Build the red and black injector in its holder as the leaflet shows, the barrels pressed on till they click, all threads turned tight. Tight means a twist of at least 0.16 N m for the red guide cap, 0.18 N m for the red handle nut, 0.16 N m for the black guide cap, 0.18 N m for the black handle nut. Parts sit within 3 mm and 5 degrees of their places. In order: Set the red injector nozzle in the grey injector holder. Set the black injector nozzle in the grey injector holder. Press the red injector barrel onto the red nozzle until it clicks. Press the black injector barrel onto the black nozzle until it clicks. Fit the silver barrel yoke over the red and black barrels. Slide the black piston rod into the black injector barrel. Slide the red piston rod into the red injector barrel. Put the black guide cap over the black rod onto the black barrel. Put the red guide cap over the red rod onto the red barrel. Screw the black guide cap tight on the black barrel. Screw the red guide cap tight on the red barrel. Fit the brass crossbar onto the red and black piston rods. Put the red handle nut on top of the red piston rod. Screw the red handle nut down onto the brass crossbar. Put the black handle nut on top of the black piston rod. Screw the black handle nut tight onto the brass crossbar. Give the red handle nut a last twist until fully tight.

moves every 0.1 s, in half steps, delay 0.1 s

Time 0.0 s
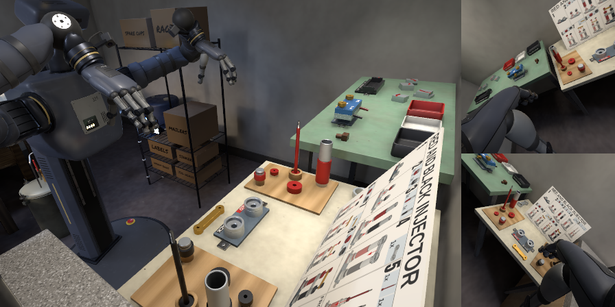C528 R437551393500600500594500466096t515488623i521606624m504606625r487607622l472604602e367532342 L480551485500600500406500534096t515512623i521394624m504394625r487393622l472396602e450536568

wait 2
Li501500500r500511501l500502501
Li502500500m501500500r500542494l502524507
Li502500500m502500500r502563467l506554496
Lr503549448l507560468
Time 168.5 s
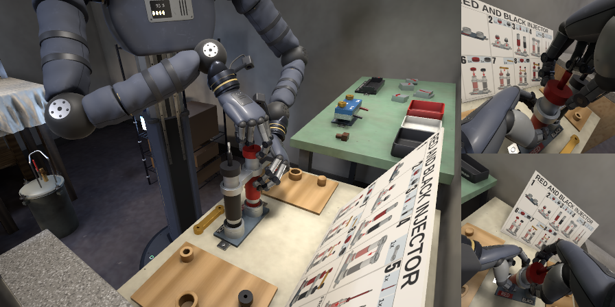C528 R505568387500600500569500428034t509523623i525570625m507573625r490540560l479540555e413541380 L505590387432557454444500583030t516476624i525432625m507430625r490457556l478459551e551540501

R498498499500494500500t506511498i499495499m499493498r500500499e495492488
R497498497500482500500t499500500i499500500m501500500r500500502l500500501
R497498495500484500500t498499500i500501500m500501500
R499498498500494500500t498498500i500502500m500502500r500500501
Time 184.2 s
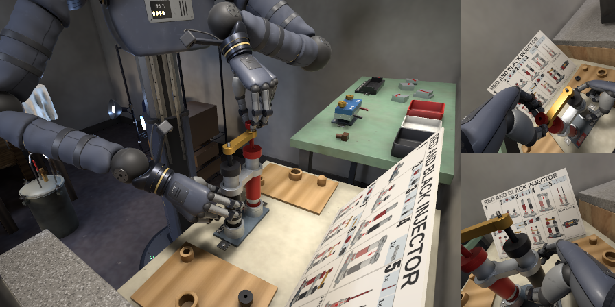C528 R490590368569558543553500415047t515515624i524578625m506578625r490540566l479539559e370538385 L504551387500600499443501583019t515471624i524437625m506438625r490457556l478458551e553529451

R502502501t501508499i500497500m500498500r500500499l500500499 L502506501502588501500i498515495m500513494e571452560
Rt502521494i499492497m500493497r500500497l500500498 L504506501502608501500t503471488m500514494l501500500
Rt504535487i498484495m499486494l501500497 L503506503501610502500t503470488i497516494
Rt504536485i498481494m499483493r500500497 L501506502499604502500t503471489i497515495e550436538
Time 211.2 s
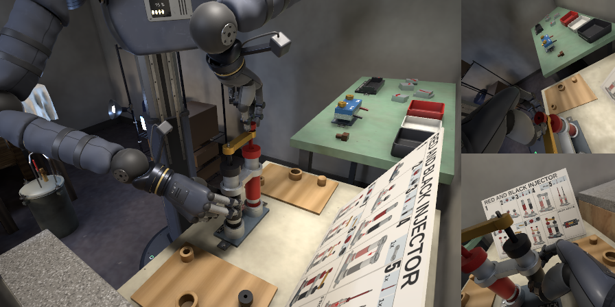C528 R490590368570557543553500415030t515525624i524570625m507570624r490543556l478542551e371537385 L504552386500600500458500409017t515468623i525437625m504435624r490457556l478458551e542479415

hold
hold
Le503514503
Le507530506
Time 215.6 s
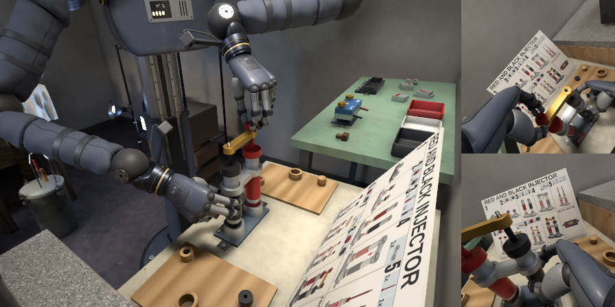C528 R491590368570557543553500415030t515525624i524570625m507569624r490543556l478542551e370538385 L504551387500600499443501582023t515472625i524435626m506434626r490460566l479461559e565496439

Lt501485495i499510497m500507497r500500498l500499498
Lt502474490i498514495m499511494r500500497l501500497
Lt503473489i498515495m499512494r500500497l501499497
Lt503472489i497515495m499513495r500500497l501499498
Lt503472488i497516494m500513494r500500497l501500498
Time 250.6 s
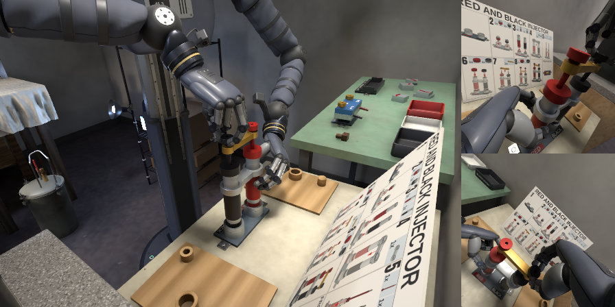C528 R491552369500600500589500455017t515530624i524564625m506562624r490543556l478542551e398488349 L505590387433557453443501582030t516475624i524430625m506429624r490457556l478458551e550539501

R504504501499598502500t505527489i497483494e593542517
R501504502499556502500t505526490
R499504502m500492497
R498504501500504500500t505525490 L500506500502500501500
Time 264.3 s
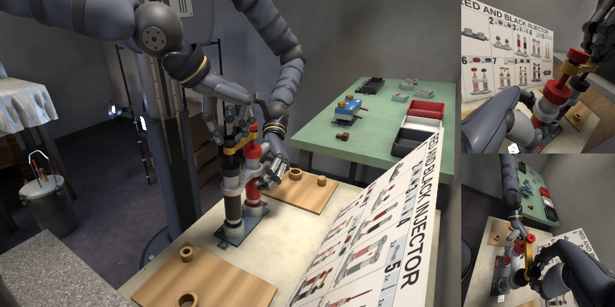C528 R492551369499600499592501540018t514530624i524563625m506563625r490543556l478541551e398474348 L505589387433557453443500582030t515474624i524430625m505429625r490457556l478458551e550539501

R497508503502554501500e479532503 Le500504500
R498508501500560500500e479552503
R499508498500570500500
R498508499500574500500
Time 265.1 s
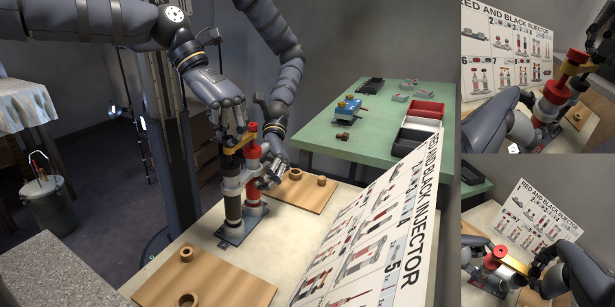C528 R492551369500600501572500430018t516529624i524563626m506562625r490543556l478541551e400489349 L505589387433557453443500582030t515474624i524430625m505429625r490457556l478458551e550538501

R499508502499578502500i498487496m500492497e572540517
R499508502499534502500e533518509
hold
Rt504521493i497488496
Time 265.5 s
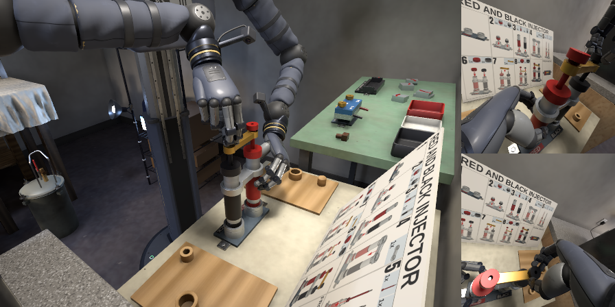C528 R492551369501600500534500406018t515529624i524563626m506562625r490543556l478541551e414496351 L505589387432557453443500582030t515475624i524430625m505429625r490457556l478458551e550538501

Rt504520494
R502504501t502511497i499493498m500496498
R500500500t500501500i501499500m500499500
R500498500500480500500t500499500i501501500m500501500
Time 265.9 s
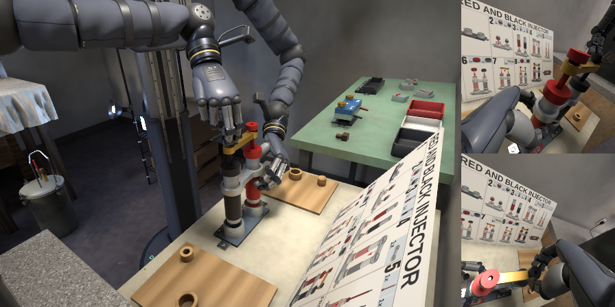C528 R492551369500600500534500406019t515529624i524563626m506563625r490543556l478541551e414495352 L505589387432557453443500582030t515475624i524430625m505429625r490457556l478458551e550538501

R501498498500436500500t500498500i500503500m500503500
R499500498500402500500t500497500i500504500m500504500e415458485
R497500497500390500500t500495500i500507500m500506500r500499502l500499501
R499500498502396501500t500497500i499505500r500499504l500499503
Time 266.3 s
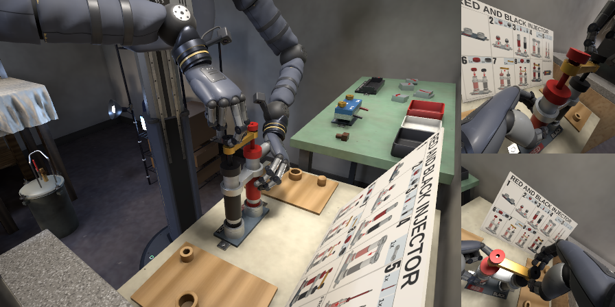C528 R492551369499600500577500436026t515526625i525567626m506567625r490543556l478541551e404490349 L505589387432557453443500582030t515475624i524430625m505429625r490457556l478458551e550538501

R501500498502412501500i499502500m501503500e462442494
R503498497501422498500r500499506l501499506
R503498497501430498500l501499504e501442496
R501498496502438499500r500499505l500500503
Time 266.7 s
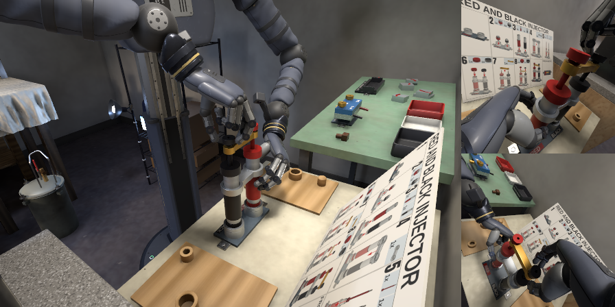C528 R492551369499600500600501497032t515523624i524571626m506570625r490541562l479540556e395479348 L505589387432557453443500582030t515475624i524430625m505429625r490457556l478458551e550538501

R502498494500442500500r500500502l500500502
R501500496500444500500r500500502
R502502499500440500500
R502502499500430500500e523538500
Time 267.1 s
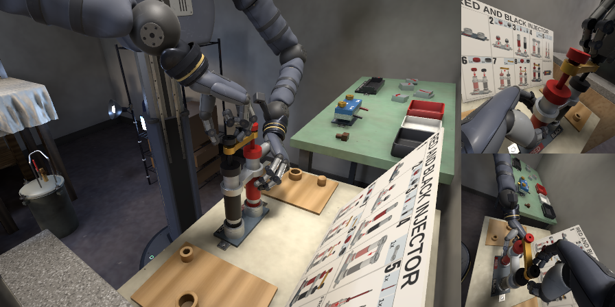C528 R492551368499600499594501534032t515523624i524570626m506571625r491540565l479539559e397473348 L505589387432557453443500582030t515475624i524430625m505429625r490457556l478458551e550538501

R502500501502424499500
R502500501502414499500
R502502499500402500500e579528507
R504500499500392500500
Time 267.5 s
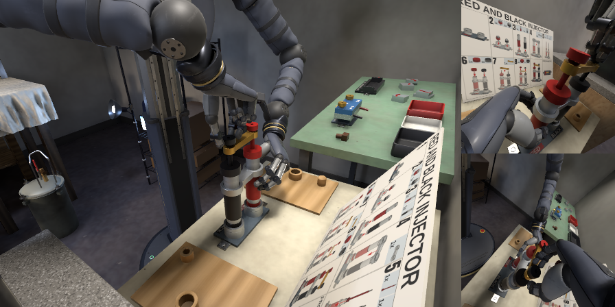C528 R492551368500600500552500586032t515523624i524570626m507571625r491540566l479539559e404482348 L505589387433557453443500582030t515474624i524430625m505429625r490457556l478458551e550538501

R506500502498390499500e601508519
R504502501498390499500
R502500499498390501500e597492530
R502502501498390501500
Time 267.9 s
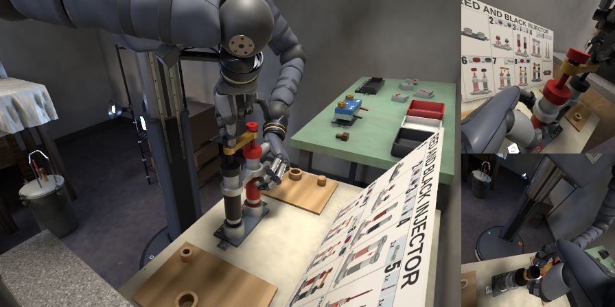C528 R493551369501600501472500596032t515523624i524570626m507571625r491540566l479539559e425485352 L505589387432557453443500582030t515475624i524430625m505429625r490457556l478458551e550538501

R502502501498390501500e574482532
R500502500498390501500
R501500498496390501500e550478524
R501500498498418501500
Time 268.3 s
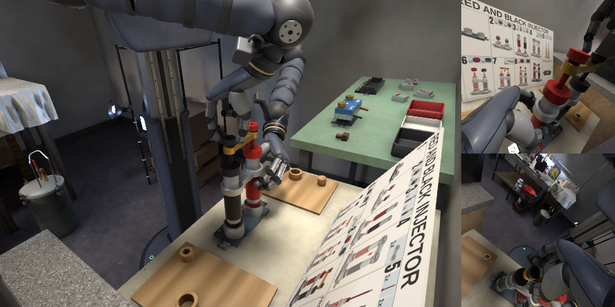C528 R493551369501600501410500543032t515523624i524570626m507571625r491540566l479539559e442482358 L505589387432557453443500582030t515475624i524430625m505429625r490457556l478458551e550538501

R501498498498464499500
R501500498500492500500
hold
Rt500501500i500497499
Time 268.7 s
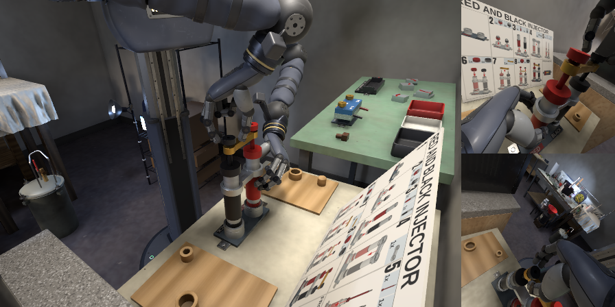C528 R493551369500600500402500518032t515523624i524570626m507571625r491540566l479539559e445480360 L505589387432557453443500582030t515475624i524430625m505429625r490457556l478458551e550538501

Rt500505500i500493500m500495500
Rt500505500i500494500
Rt500505500i500495500m500495500
Rt500505500i500500499m500495500
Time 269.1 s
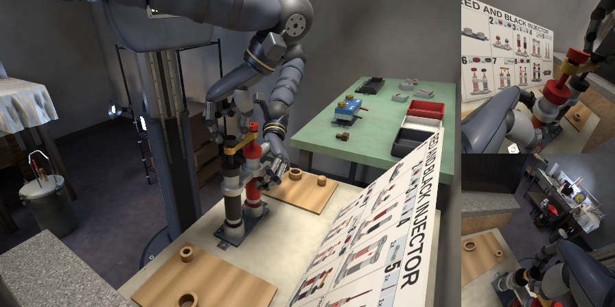C528 R493551369500600500402500518024t515527625i524565626m506566625r491540566l479539559e445480360 L505589387432557453443500582030t515474624i524430625m505429625r490457556l478458551e550538501

Rt501508498i499494498m500497499
Rt502521493i498488496m499492496r500500497l500500498
Rt503528489i497483495m499488494l501500497
hold
Ri498483495m500487495r499500497l501501498
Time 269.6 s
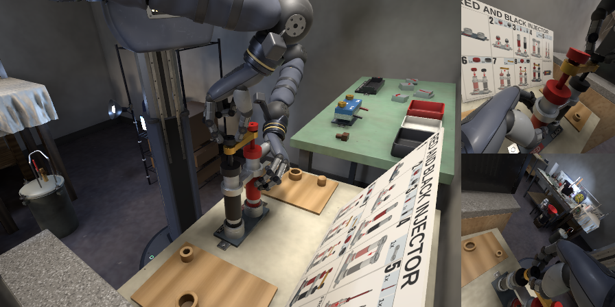C528 R493551369500600500402500518019t515531624i524564625m506564624r491540564l479539557e445480360 L505589387432557453443500582030t515475624i524430625m505429625r490457556l478458551e550538501

Rt503526489l500500498
Rt503526490m500488495r500500497l500500498
Rt502523491i497485495m499489495r500500497l500500498
R501506498t502521493i497486496m499490496l500501498
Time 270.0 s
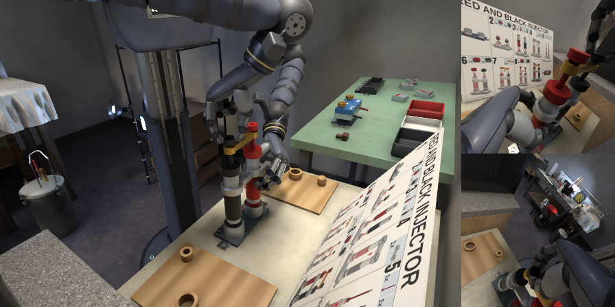C528 R493551369500600500402500518018t515531624i525563626m506564625r490540561l479540555e445480360 L505589387432557453443500582030t515474624i524430625m505429625r490457556l478458551e550538501

R500510500t502519494i497488496m500492497r500501497l500501498
R500510500500528500500l500501498
R502510499500574500500t502520493e482518491
R501510496500602500500t503522492i497487496m499491496r500501499l500501499e463520482
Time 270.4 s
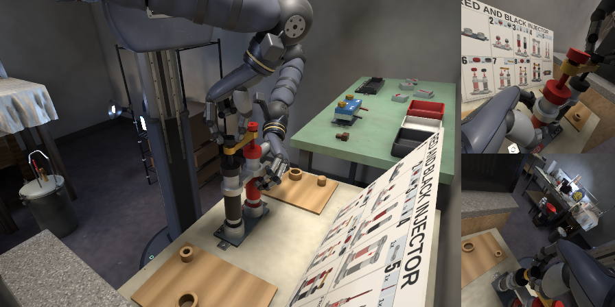C528 R493551369500600500404500526018t515530624i524563626m506564625r490541557l478541552e445481360 L505589387433557453443500582030t515474624i524430625m505429625r490457556l478458551e550538501

R499510496500610500500t503523492m499490496e447520473
R499510498500612500500t503526490i497485495m500489496r499501499e430518469
R499510498501612498500t504529488i497483494m500488495r499501499e414514466
R499510498501610498500t504530488e401512469
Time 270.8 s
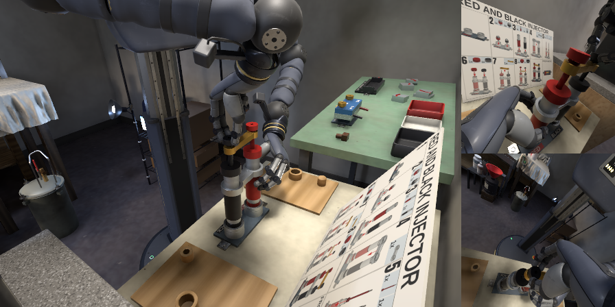C528 R493551369500600499442501582018t514530624i524563626m506563624r490542557l478542551e434484355 L505589387433557453443500582030t515474624i524430625m505429625r490457556l478458551e550538501

R499510498502610501500m499487495e397506474
R499510498502612501500e396502480
R497510497500612500500t504528489m500488495e398488485
R496508499501602498500t504527489i498484494m500489495e413478491
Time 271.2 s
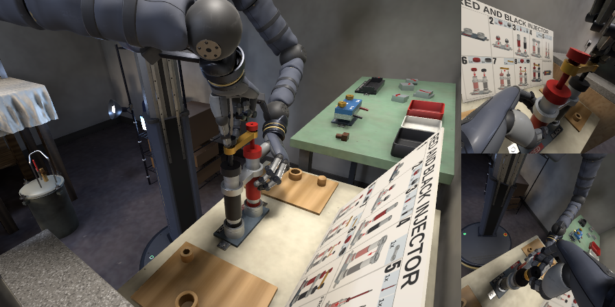C528 R492551369499600499532501595018t514531624i523563626m505563624r490542556l478542551e413484349 L505589387433557453443500582030t515474624i524430625m505429625r490457556l478458551e550538501

R498508499501588498500t503526490m500489496e443462495
R500510500500580500500t503525491i498485495m500490496e466446497
R500510500500570500500t504526490e482444499
R498508499502558501500e498452501
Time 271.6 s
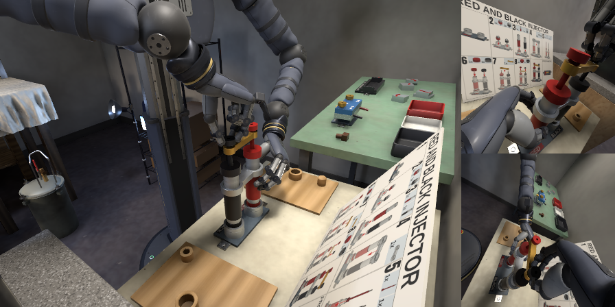C528 R492551369500600499585501552018t514530624i524563625m505563624r490542556l478542551e400475348 L505589387433557453443500582030t515474624i524430625m505429625r490457556l478458551e550538501

R496510501502552501500t504525491e498476501
R498510501502550501500e482514499
R498510501502554501500e473558501 Le498500499
R498510501499568502500e474586503
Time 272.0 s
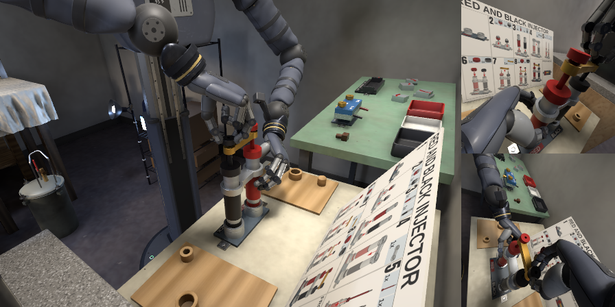C528 R492551369500600500599500514018t514530624i525563625m506563624r490542556l478542551e398470348 L505589387432557453443500582030t515474624i524430625m505429625r490457556l478458551e550538501

R498510499499580502500e497578505
R501510498500592500500e523566506
R502510501500604500500t504524491i497486495e552558506
R502510501500610500500e578550509
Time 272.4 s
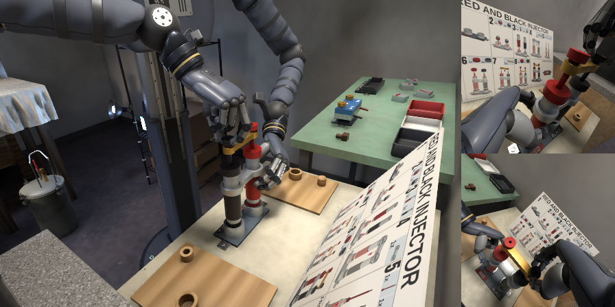C528 R492551369500600500594501466018t514530624i525563625m506563624r490542556l478542551e396485349 L505589387433557453443501582030t515474624i524430625m505429625r490457556l478458551e550538501

R502510501499610502500
R501508502499582502500
R499508502499538502500t505526490i497485495
R498508499499510502500
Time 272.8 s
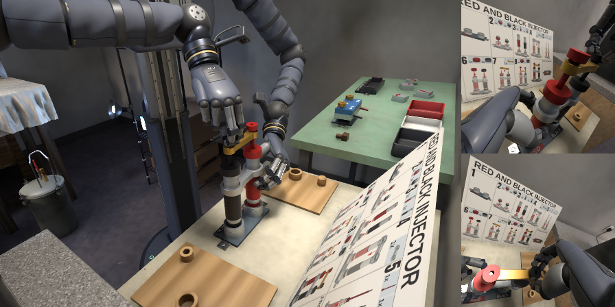C528 R492551369501600500538500407018t514530624i524563625m506563624r490542556l478542551e413495351 L505589387432557453443500582030t515474624i524430625m505429625r490457556l478458551e550538501

R498508499
hold
R500506500t501512497i498492498m500495499
R500500500t499500500i500499500m500500501
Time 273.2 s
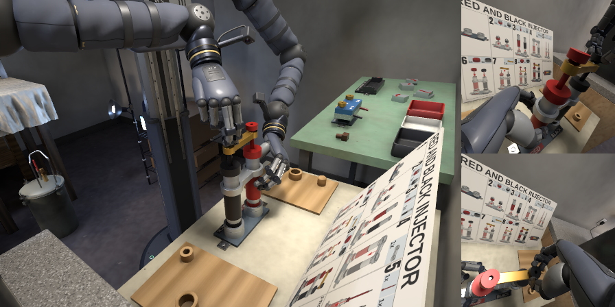C528 R492551369501600500534500406018t515530624i524563626m506563624r490542556l478542551e414496352 L505589387433557453443500582030t515474624i524430625m505429625r490457556l478458551e550538501

R500498500502472501500t500498500i500501500m500501500
R501500498502426501500t500498499i500503499m500503499e434464484
R497502497500398500500t500497499i500504499m500504499
R497500497500392500500t500495500i500506500m500506500r500499502l500499502
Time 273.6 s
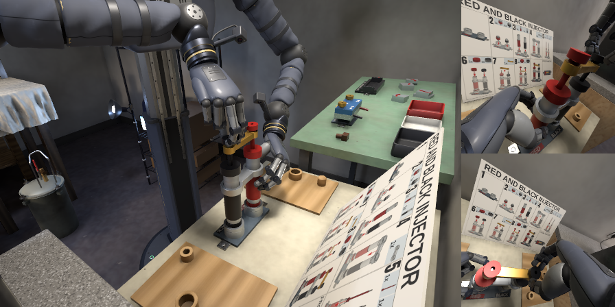C528 R492551370500600501549501413022t515528624i524565626m506565625r490542556l478542551e407492350 L505589387432557453443500582030t515475624i524430625m505429625r490457556l478458551e550538501

R498500499500400500500t500496501m500503501r500499504e439450494
R502498499501414498500i499502500r501497505l501498505e471436494
R502500499502422499500r500499506l501499504
R503498497502430499500m501500500l500500503
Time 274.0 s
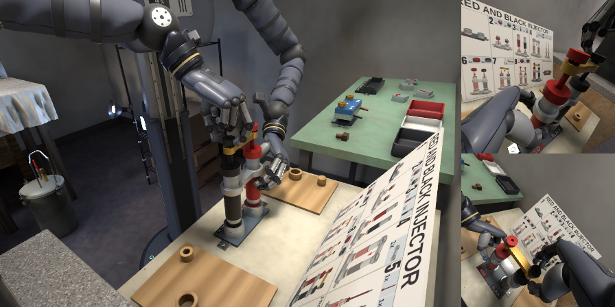C528 R491551369499600500598501479032t515523624i524571625m506570625r490541560l478540554e395481348 L505589387433557453443500582030t515474624i524430625m505429625r490457556l478458551e550538501

R503498495501440498500r500501503l500500503
R501500496500446500500r500500502l500500502
R501500498500446500500r500500502e513502497
R502500499500440500500l501500501
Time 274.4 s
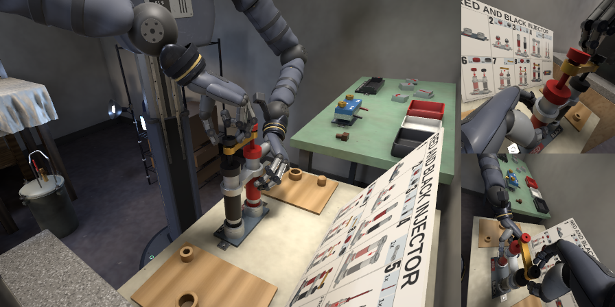C528 R492551369499600500597501526032t515523624i523570625m507570625r490540565l478540558e397473348 L505589387433557453443500582030t515474624i524430625m505429625r490457556l478458551e550538501

R502502499500430500500
R502502501502424501500e537544502
R502500499500414500500l500499501
R504500499500400500500e581524507
